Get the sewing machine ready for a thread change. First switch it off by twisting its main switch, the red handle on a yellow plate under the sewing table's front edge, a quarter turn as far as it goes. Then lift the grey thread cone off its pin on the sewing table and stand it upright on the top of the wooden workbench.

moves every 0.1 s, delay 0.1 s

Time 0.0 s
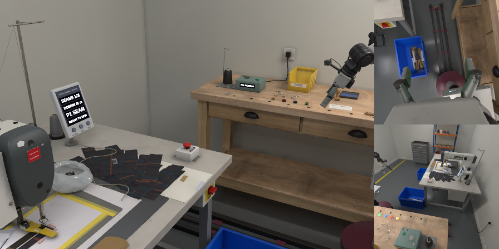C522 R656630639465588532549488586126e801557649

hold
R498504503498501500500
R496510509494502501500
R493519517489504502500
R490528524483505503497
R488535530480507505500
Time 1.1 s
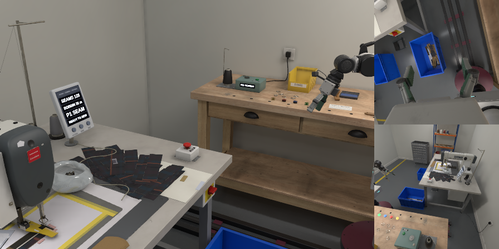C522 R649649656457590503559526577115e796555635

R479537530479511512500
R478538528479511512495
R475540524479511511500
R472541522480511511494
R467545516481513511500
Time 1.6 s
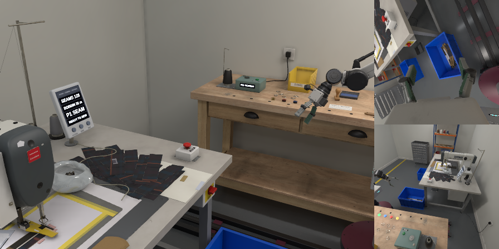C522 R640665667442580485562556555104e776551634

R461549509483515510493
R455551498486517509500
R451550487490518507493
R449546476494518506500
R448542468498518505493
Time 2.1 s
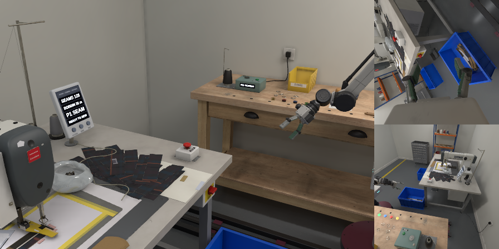C522 R623684668428567484562573528088e742552648

R448537461500517505500
R449533456501516505493
R450530452501515506500
R451529450501514507493
R452527448501513508500
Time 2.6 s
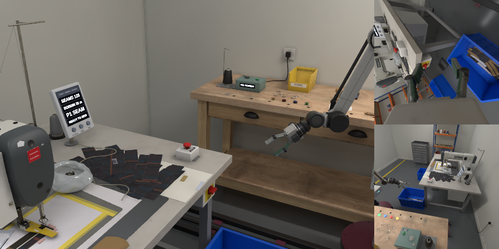C522 R602699652421562501561578514074e712562646

R453526447502513509493
R454525446502513511500
R454525445502513512493
R455524444502513514500
R456524444503513515495
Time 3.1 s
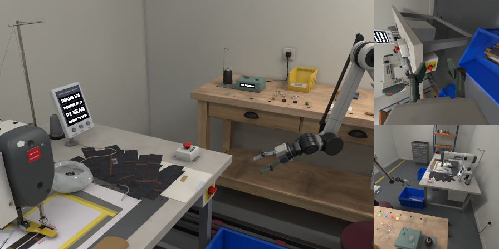C522 R583710631415550517552586505057e690577630

R457524444503514517500
R458523445503514519500
R460521447502514521500
R463519450502514523497
R467517455501512523500
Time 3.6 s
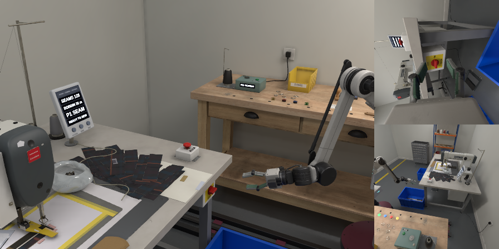C522 R566719609411528536530595501051e674600608

R471515459501511523500
R477512467501508519500
R483509475501506515500
R490506484500504510500
R495503492500502506500
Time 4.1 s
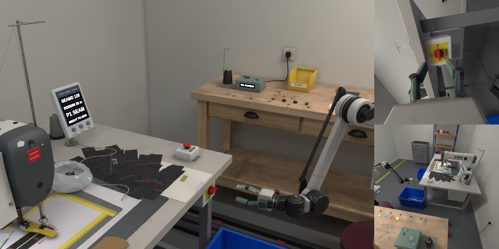C522 R556724595412503548504600500050e667625593

hold
hold
hold
hold
R492502503500500500497
R483504505
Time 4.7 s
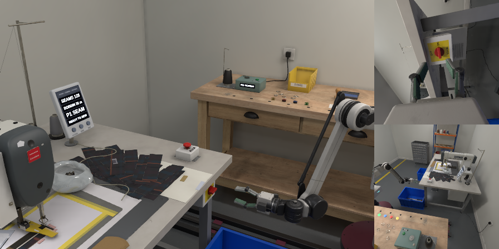C522 R555725593413500549500600500050e666630592

R471507510500500500494
R463507513500499499492
R457506518
R455505521500499500497
R458502521500500500500
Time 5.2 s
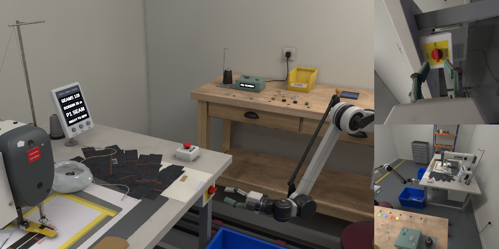C522 R542727598413500549500600500038e663635596

R464501519
R474500514
R482500510
R490500505
R495500503
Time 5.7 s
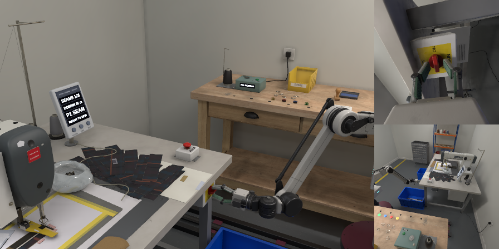C522 R530728604413500549500600500037e659640601

hold
R500500500500500500463
R500500500
hold
hold
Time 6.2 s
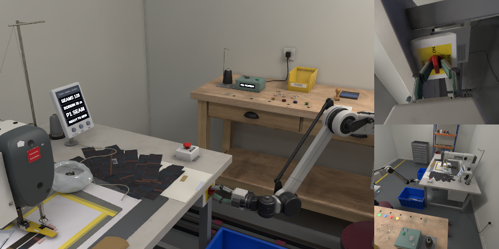C522 R529728605413500549500600500020e659641602

hold
hold
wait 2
R500501500508500496500
R500501500517500491500
R500501500529500484500
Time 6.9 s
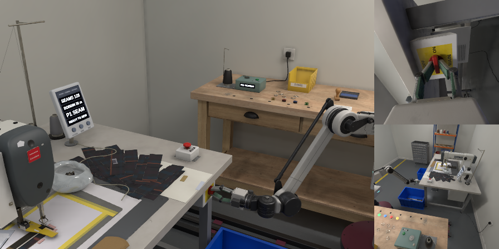C522 R529728605413500549501600503013e659641602

R500501500539499478500
R500501500547500473500
R500501500552500471500
R500500500555500470500
R500500500555500470500
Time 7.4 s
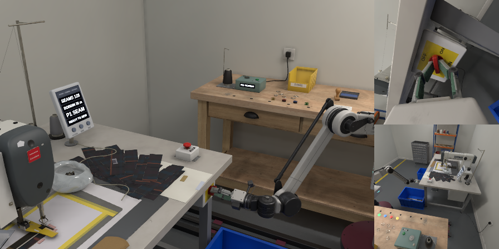C522 R529728605413500549530579554013e659641602

R500500500552500471500
R500500500548500473500
R500500499540500477500
R500500499532499482500
R500500499524499487500
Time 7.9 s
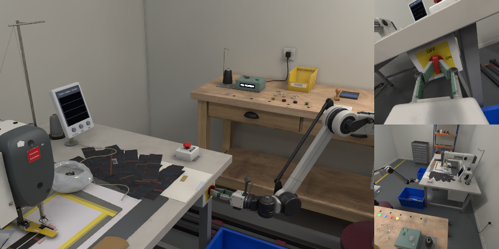C522 R529728605413500549548517586013e659641602

R500500499517499491500
hold
R499500499506500497500
R499500499503500498500
hold
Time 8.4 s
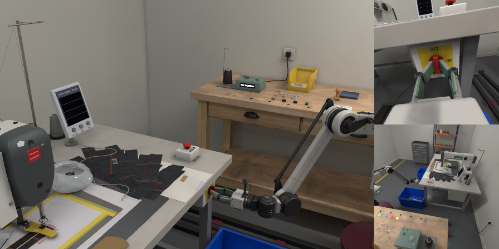C522 R529728605413500549549497587014e659641602

hold
hold
R500500500500500500500
hold
hold
hold
R500500500501500500519
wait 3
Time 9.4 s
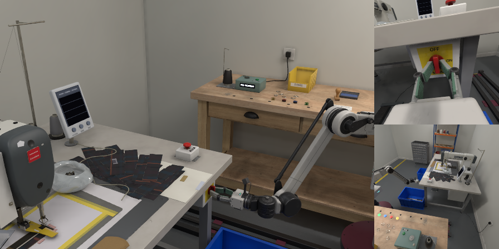C522 R529728605413500549549497587025e659641602

hold
hold
R503500498
R512500492501499499500
R524498486500500499500
R538496480496501498500
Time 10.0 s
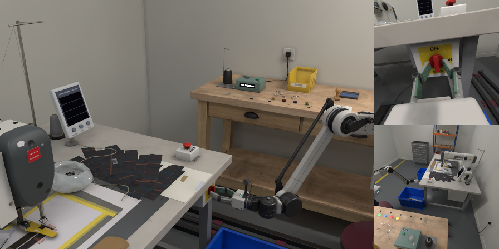C522 R531728604413500549549495587033e659641602

R545492480490504498500
R544487485481508497500
R537482493475512495500
R530478498471514494500
R526475502470515494500
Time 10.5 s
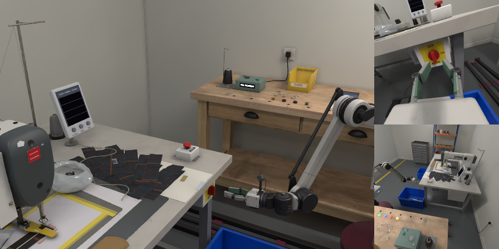C522 R547723598417514554556511582033e665627596

R523473504470515493500
R521471507470516493500
R518470509470516493500
R516469510470517493506
R514468511471517493500
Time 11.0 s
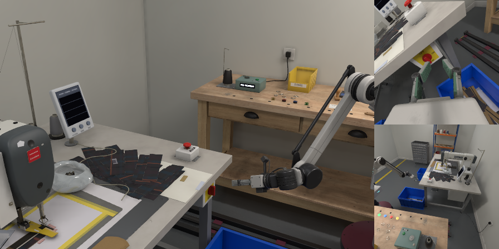C522 R555712600432545558573535558033e675604599

R512468512471517493514
R510468513471517493500
R509468513471517493514
R508467513471517493500
R507467513471517493514
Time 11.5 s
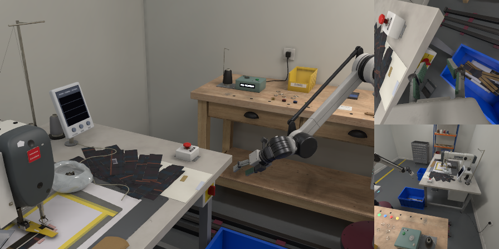C522 R560700605451573548587544522059e685587610

R506467514472517493500
R505467514472517493515
R505467514472517493500
R504467515471518493516
R504466515471518493500
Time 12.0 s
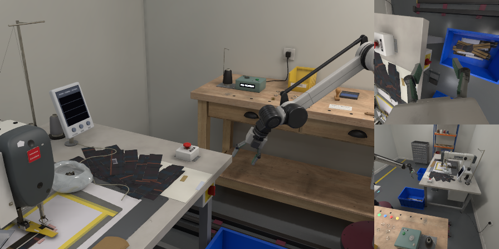C522 R562686610468591525592536484082e692577621

R503466514471518494514
R503465514471518494500
R503466513472517494506
R503469513475515494500
R502473511478513495500
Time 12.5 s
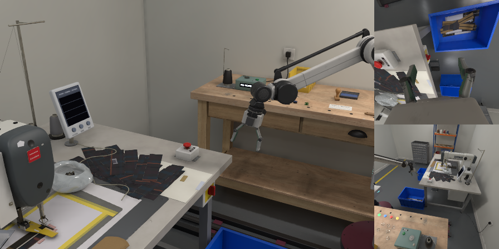C522 R564673616479598494586515451104e696572632

R501479508483510496500
R501485506488507497500
R501492503493504499500
hold
hold
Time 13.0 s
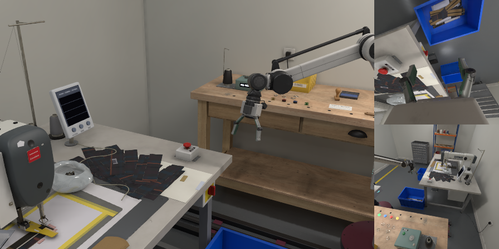C522 R564665619482596477579500439104e697571637

hold
hold
B502500500
B506500500
B511500500
B516500500
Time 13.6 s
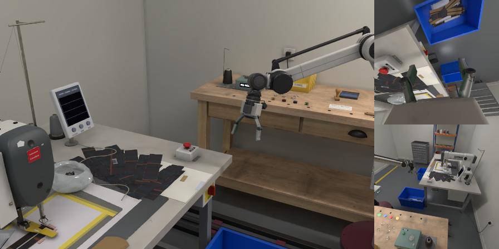C522 R564665619481595476579500439104e697571638

B521500500
B527500500
B532500500
B536500499
B540500499
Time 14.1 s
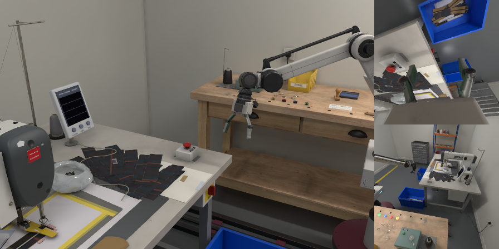C522 R553665625481595476579500439104e686570644

B545500500
B549500500
B553500499
B557500499
B561501500
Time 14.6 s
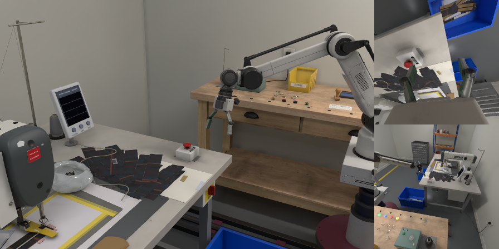C522 R532665637481595476579500439104e666571655

B564501500
B566500499
B568500499
B571500499
B574500500
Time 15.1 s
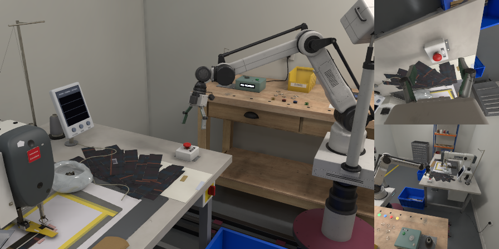C522 R503665654481595476579500439104e636571672

B575501500
B576501500
R500500500 B577500499
B578500499
B579501499
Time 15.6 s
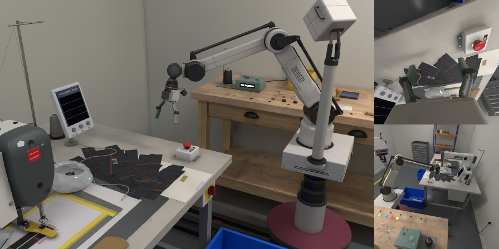C522 R469665673481595476579500439104e602571691

B579501499
B578500499
B577500500
B576501500
B575501499
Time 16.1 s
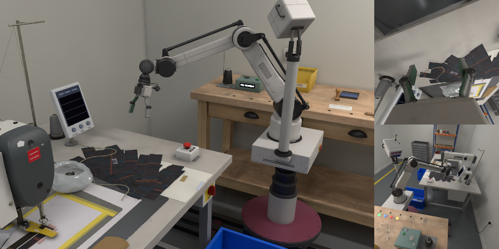C522 R433665694481595476579500438104e567571711

B573501499
B571501499
B569501500
B566501500
B563501499
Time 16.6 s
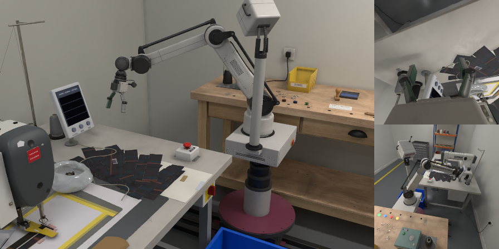C522 R400665712481595477579500438104e533571730

B560500499
B556500499
B552501500
B548501500
B545501500
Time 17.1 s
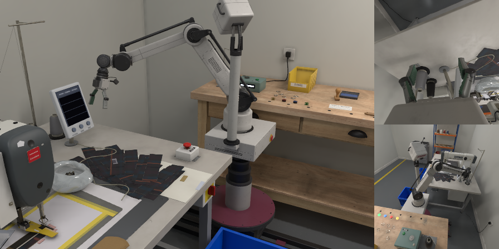C522 R373665728481595477579500438104e507571745

B541501499
B536500500
B530500500
B525501500
B521500500
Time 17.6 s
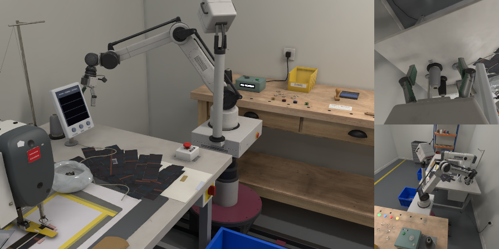C522 R355665738481595476579500438104e489571755

B516500500
B511500500
hold
hold
hold
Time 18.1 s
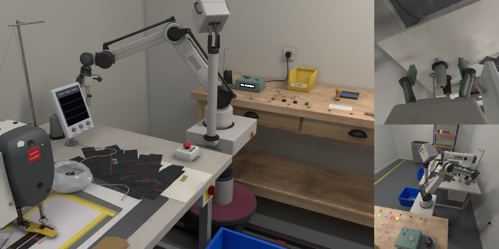C522 R349666741481595476579500438104e482571758

hold
hold
hold
hold
R495503494
R490506487499500501500
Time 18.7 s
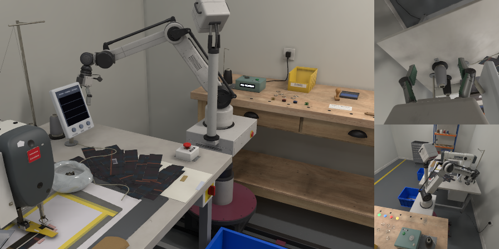C522 R349665741481595477579500438104e483571758

R482510478498500502500
R477513471497499502497
R471516464497499502500
R466519458497499502497
R464520455
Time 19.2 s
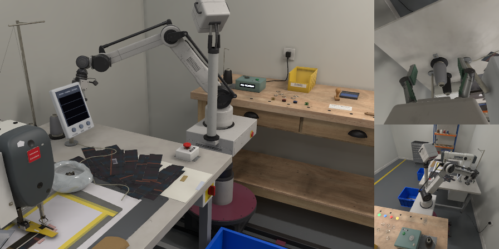C522 R342669733480594474579500439101e477575756

R463521453498500501500
R465521454
R467520457499500501500
R472517463499500501497
R477514469499500501497
